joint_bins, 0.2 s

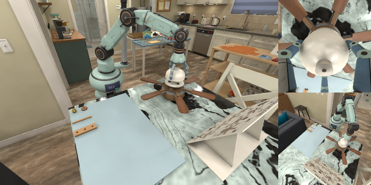R joints -33 34 70 -3 69 44, 496 324 184, 0 3 -100, 98 -18 0, 120, tips 0 -68 147, 58 33 147, -59 35 147. Torso joints 282. Base. Camera 1037 -311 574, -70 43 -57, 53 85 0

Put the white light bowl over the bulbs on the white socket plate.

128 130 129 128 125 128 188 128 128 128 128 128 128 128 128 128 128 128 128 128
